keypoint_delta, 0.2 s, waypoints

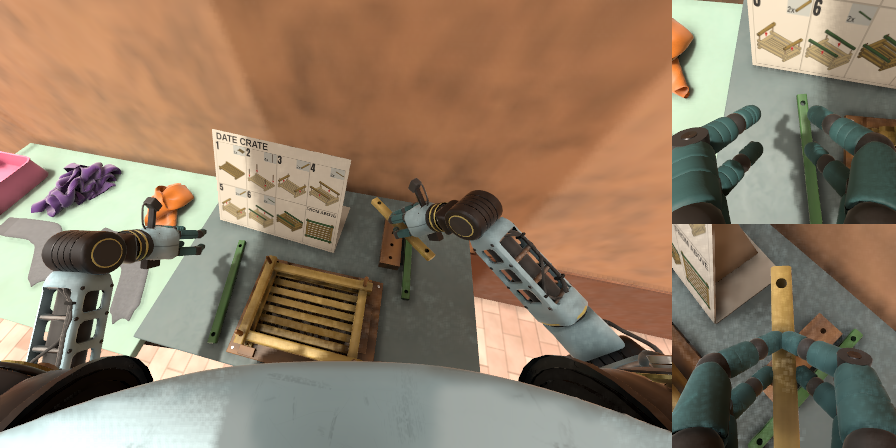R 166 511 338, -32 81 49, 84 1 54, 0, tips 19 -6 127, 19 4 126, -19 16 131, -19 -15 131. L -359 503 280, 9 82 57, 99 0 -15, 38, tips 19 27 131, 19 -27 131, -19 -27 131, -19 27 131. Base. Head 0 57. Camera 1488, 0 84 54, 100 0 0

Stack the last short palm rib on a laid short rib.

R501500500499500500498500500t500513493i500481488m500469482r500531482 L500500500506499499498499502t500499500i500500500m500500500r500500500 B485503485
